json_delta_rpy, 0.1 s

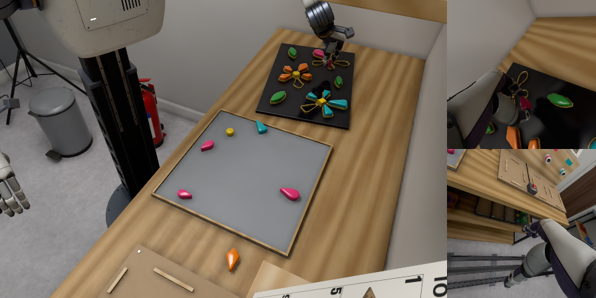R 190 -370 85, 0 0 -100, 100 0 0, 96, tips 15 -12 123, 21 106 124, 4 106 125, -13 107 122, -28 104 102. L 259 679 70, 0 0 -100, 9 -100 0, 18, tips 15 -24 125, 15 -68 125, 7 -45 63, -10 -42 56, -22 -42 51. Base. Camera 876 -247 724, -56 40 -73, 60 80 -2

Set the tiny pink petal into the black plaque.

{"left": {"position": {"x": -2.4, "y": 5.6, "z": 0.0}, "rotation": {"roll": -0.1, "pitch": -0.2, "yaw": 3.9}, "grip": 0.03}}
